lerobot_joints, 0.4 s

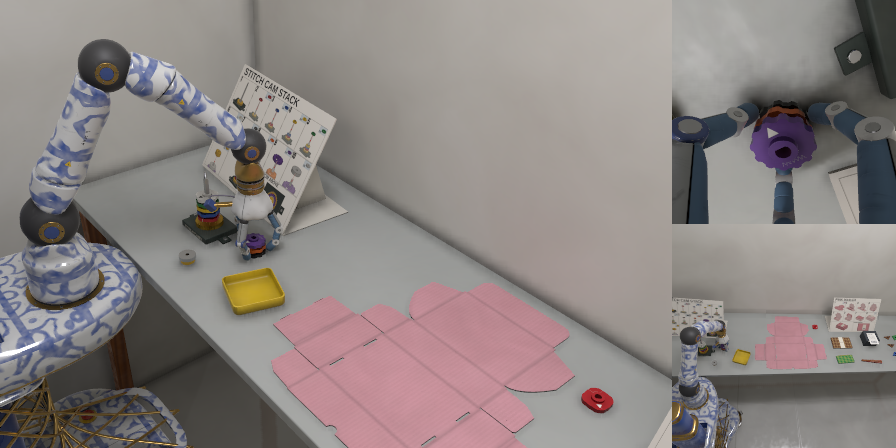R joints 17 21 -4 113 1 46 -51, 444 -146 796, 0 -1 -100, 87 49 0, 52, tips 0 -35 147, 29 17 147, -30 17 147. Torso joints 384. Base. Camera -276 -1291 1719, 54 64 -54, 77 -63 2
{"j1.pos": 17.5, "j2.pos": 20.7, "j3.pos": -3.7, "j4.pos": 113.4, "j5.pos": 1.4, "j6.pos": 45.9, "j7.pos": -51.5, "grip.pos": 37, "thumb_x.pos": 0.0, "thumb_y.pos": -34.7, "thumb_z.pos": 147.0, "index_x.pos": 29.3, "index_y.pos": 16.6, "index_z.pos": 146.9, "middle_x.pos": -29.8, "middle_y.pos": 17.1, "middle_z.pos": 146.6, "t1.pos": 383.7, "forward.pos": 0.0, "left.pos": 0.0, "turn_left.pos": 0.0}

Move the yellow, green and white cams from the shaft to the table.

{"j1.pos": 17.5, "j2.pos": 20.7, "j3.pos": -3.7, "j4.pos": 113.5, "j5.pos": 1.4, "j6.pos": 45.9, "j7.pos": -51.4, "grip.pos": 47, "thumb_x.pos": 0.0, "thumb_y.pos": -41.4, "thumb_z.pos": 147.0, "index_x.pos": 36.0, "index_y.pos": 20.4, "index_z.pos": 146.9, "middle_x.pos": -35.4, "middle_y.pos": 20.9, "middle_z.pos": 146.6, "t1.pos": 383.7, "forward.pos": 0.0, "left.pos": 0.0, "turn_left.pos": 0.0}
